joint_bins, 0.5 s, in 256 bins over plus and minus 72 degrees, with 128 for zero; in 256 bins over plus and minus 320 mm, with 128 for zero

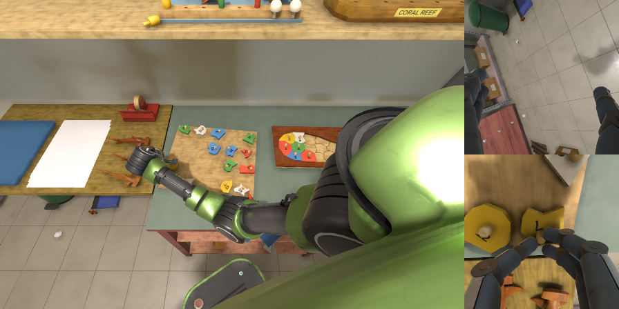R joints -28 22 79 -33 -79 -123, 601 -15 39, 0 0 -100, -87 49 0, 5, tips 0 -13 145, 12 11 147, -12 7 147. L joints 85 -12 113 0 -108 -64, 188 527 2, 59 14 -80, -72 -36 -60, 126, tips 0 75 145, 12 -74 147, -12 -74 147. Torso joints 625. Base. Head -32 56. Camera 93 -36 819, 47 -30 -83, -53 -85 0

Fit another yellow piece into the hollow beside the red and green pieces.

128 128 135 129 122 124 0 128 129 128 128 127 128 128 128 128 128 128 128 128 128 128 255 128 128 128 128 128 128 128 128 128 128 128 128 128 128 128
